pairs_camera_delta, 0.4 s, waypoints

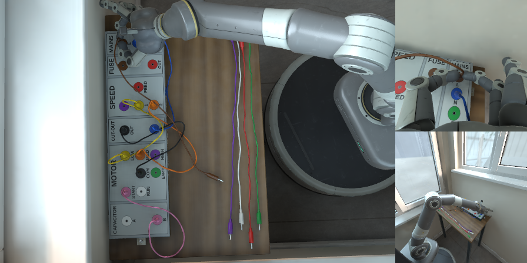R -209 -243 1345, -70 6 71, -13 -99 -4, 5, tips 0 -16 158, 30 99 175, 0 12 161, -30 97 176. Base. Camera 1373, -1 -12 -99

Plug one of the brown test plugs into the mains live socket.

position x=+0 y=-3 z=+0 rotation rx=+0.0 ry=+0.7 rz=-0.1 grip=-5 thumb thumb_x=+0 thumb_y=+15 thumb_z=-9 index index_x=+0 index_y=+7 index_z=-4 middle middle_x=+0 middle_y=-23 middle_z=-16 ring ring_x=+0 ring_y=+9 ring_z=-5 | base forward=+0 left=+0 turn_left=+0.0
